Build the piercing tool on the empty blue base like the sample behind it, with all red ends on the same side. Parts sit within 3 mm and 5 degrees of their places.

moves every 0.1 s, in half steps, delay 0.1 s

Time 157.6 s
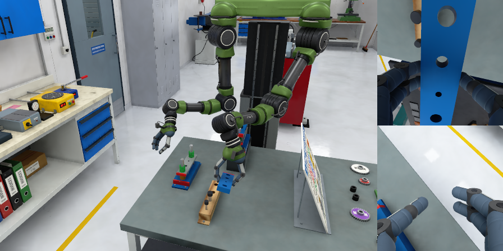C526 R461694580454582466440499580033t500475645i512524647m488525647e555654649 L540678491475593474595518473043t500530644i512470646m488471646e603627568

R436496449 L477494516511460513500
R450496460 L477494516513458515500
R472496478 L479492516513458515500
L481492518513458513500
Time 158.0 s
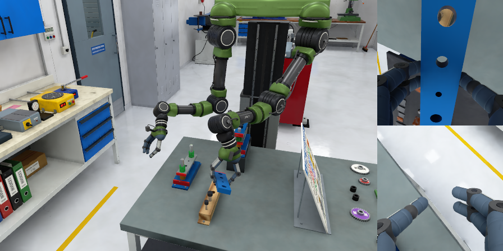C526 R450694571454582466440499580033t500475645i512524647m488525647e543654643 L536679493474593474596526496043t500530644i512471646m488471646e600623566

L482488520513458513500
L480488522515458513500t500456479
L478486522515458513500
L480486522515458511500
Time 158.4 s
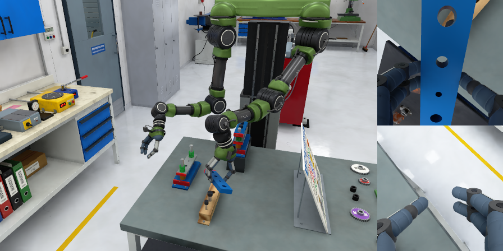C526 R448693570454582466440499580033t500475645i512524647m488525647e541654642 L531680496473593474592533522043t500530644i512471646m488471646e596618563

L480484522513456509500
L482484522513456509500
R504496502 L482482524513458509500
L484482527515458509500
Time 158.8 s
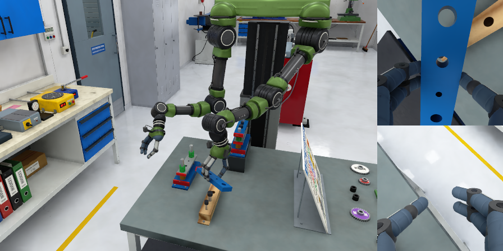C526 R448694570454582466440499580033t500475645i512524647m488525647e541654642 L527679499474593475580535548043t500531644i512471646m488471646e594614561

L482482528515458509500
L482482530515456509500
L483482532515456507500
L483480532513456507500
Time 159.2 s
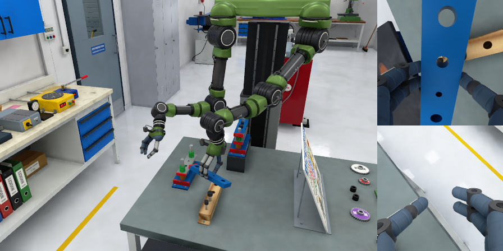C526 R448693570454582466440499580033t500475645i512524647m488525647e541654642 L524678503476594477564534569043t500531644i512471646m488471646e592611560

L485480533513456507500
L485480533513456507500
L485480535512456505500
L485480537512456505500
